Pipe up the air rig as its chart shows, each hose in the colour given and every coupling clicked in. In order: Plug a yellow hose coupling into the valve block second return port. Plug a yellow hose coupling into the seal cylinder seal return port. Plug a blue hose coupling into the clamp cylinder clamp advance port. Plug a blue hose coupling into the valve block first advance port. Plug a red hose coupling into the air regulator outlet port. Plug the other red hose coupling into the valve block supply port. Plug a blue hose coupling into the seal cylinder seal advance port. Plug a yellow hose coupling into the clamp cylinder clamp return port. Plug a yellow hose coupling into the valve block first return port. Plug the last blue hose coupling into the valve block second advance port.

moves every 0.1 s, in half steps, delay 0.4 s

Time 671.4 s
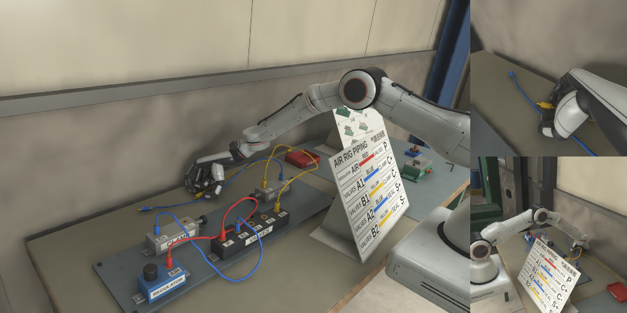C524 R477654503474586456415501552017t526539653i524594656m509562605r486557594l470556585e586542461

Ri500495500
Ri500495500
Ri500495500
Ri500495500
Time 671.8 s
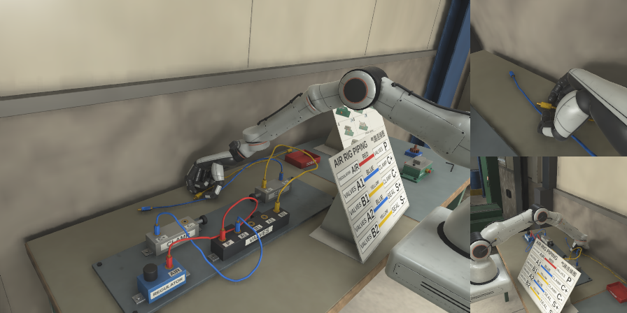C524 R477654503474586456415501552014t526539653i525588656m509561605r486557594l470556585e586542461

Ri501495500
Ri501495500
Ri501495500
Ri500495500
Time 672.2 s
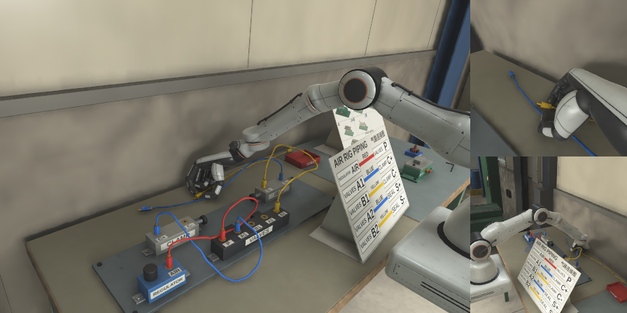C524 R477655503474586456415501552011t526539653i526582657m509561605r486557594l470556585e586542461

Ri500495499
Ri500495499
Rt499505501i501498499
Rt500513498i502492495m500501498r500501497l501500498
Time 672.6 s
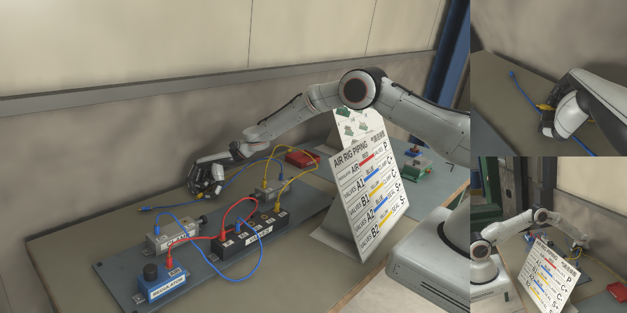C524 R477655503474586456415501552008t526539653i527577657m509561605r486557594l470556585e586542461

Rt498505501i500499500m500501501r500500501l501500500
Rt499509499i501494497m500500498r500500498l500500498
Rt499510498i501493496m500500497r500500497l500500497
Rt499511498i502492496m500500495r500500496
